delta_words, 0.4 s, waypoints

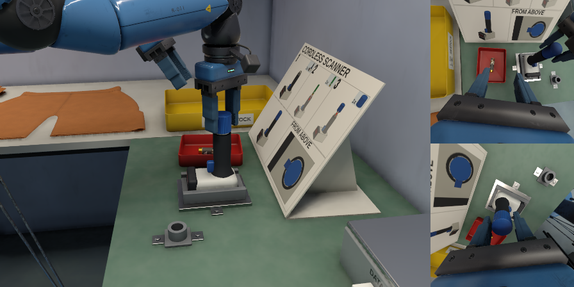R 10 261 676, 0 100 0, -72 0 -69, 47. L -79 212 827, 54 84 -7, -12 0 -99, 54. Base. Camera 427, 0 42 91, 100 1 0

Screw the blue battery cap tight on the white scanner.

R up 1 close 21 B500500500
